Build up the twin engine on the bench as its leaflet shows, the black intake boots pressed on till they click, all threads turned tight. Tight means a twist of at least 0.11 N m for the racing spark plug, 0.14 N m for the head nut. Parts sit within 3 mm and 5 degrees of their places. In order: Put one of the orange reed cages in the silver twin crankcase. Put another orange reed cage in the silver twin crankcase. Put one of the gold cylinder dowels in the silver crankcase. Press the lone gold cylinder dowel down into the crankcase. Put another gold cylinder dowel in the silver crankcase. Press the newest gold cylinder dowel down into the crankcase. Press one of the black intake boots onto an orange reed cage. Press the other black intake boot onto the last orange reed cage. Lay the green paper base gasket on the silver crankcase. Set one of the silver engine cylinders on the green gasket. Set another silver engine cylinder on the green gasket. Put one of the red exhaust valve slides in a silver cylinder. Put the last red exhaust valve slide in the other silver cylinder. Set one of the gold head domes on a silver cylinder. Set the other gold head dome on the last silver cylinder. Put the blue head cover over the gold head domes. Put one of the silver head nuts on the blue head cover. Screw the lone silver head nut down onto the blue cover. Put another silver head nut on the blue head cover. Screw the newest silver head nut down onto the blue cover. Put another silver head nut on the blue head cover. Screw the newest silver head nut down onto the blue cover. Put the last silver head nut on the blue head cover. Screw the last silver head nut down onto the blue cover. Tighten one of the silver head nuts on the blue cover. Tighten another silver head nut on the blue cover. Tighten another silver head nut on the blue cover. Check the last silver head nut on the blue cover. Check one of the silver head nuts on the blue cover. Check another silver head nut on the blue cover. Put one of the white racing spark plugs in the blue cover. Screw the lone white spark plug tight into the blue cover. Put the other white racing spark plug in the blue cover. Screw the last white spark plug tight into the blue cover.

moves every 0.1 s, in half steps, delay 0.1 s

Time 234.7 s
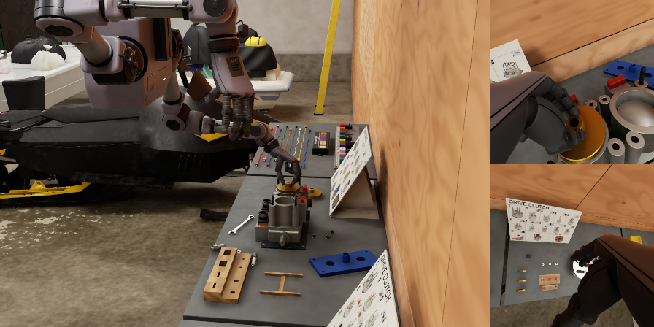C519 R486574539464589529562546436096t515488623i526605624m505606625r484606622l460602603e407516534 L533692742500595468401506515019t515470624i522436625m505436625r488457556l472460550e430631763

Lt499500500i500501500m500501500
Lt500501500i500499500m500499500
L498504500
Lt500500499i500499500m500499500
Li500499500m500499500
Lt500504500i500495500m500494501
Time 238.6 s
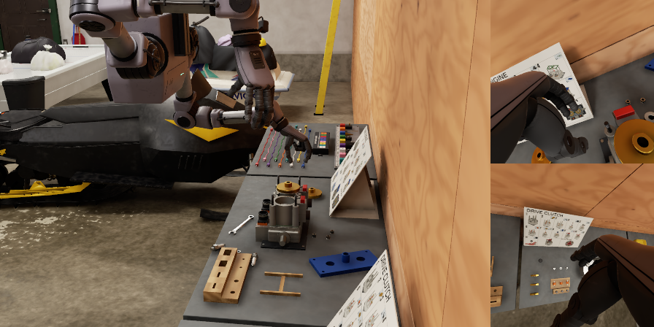C519 R499574561464589529562546436096t515488623i526605624m505606625r484606622l460602603e418516553 L546677764503599483400502499042t515482624i523425626m505425625r489460566l473462560e438633779

B520551500
B517543500
B513533500
B508521500
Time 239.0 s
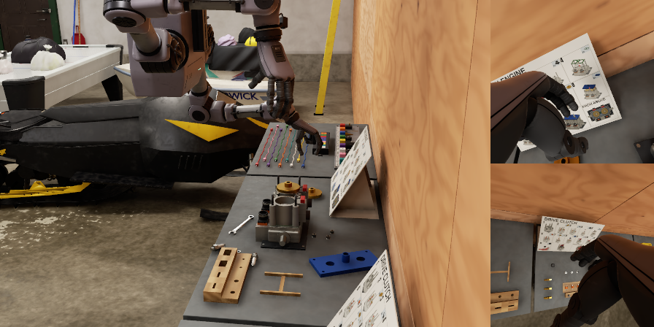C519 R512574582464589529562546436096t515488623i526605624m505606625r484606622l460602603e433516577 L559676785503599483400502499042t515482624i523425626m505425625r489460566l473462560e452633803

hold
hold
hold
hold
